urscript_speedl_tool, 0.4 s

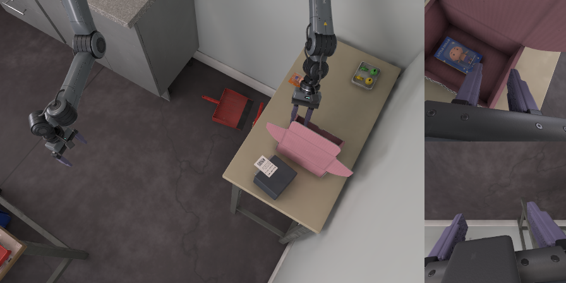R -577 1189 439, 17 98 -15, 39 7 92, 94. L 283 1124 525, -16 79 -59, -96 1 27, 40. Base. Camera 2040, -3 93 37, 100 4 0

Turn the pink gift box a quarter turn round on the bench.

speedl(in_tool([0.000, 0.000, 0.000, 0.00, 0.00, 0.00]), a=5) # right
rq_move(0) # right
speedl(in_tool([-0.021, 0.044, -0.017, -0.46, 0.01, 0.61]), a=5) # left
rq_move(148) # left
set_base([0.000, 0.000, 0.000])
